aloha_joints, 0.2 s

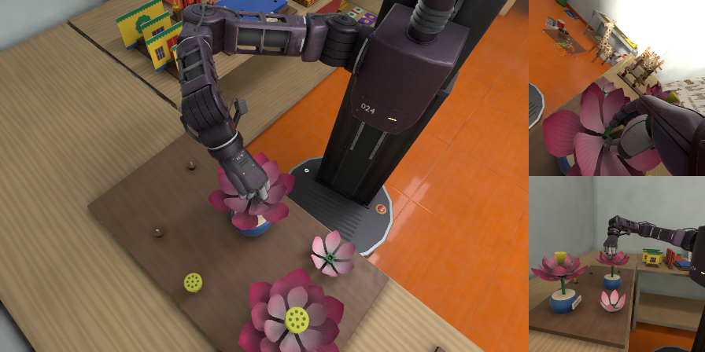R joints 102 57 -93 102 120 -66 -38, 467 -148 176, 0 0 -100, 18 98 0, 17, tips 13 25 104, 20 54 105, 6 55 105, -8 36 47, -18 36 43. Torso joints 532. Base. Camera 732 18 752, -46 -24 -86, -52 85 4
[1.783, 0.999, -1.615, 1.776, 2.091, -1.154, -0.665, 0.21, 0.013, 0.025, 0.104, 0.020, 0.054, 0.105, 0.006, 0.055, 0.105, -0.008, 0.036, 0.047, -0.018, 0.036, 0.043, 0.532, 0.000, 0.000, 0.000]

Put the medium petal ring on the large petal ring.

[1.782, 0.999, -1.616, 1.777, 2.090, -1.152, -0.666, 0.30, 0.013, 0.022, 0.104, 0.020, 0.059, 0.105, 0.006, 0.058, 0.105, -0.008, 0.035, 0.047, -0.018, 0.036, 0.043, 0.532, 0.000, 0.000, 0.000]
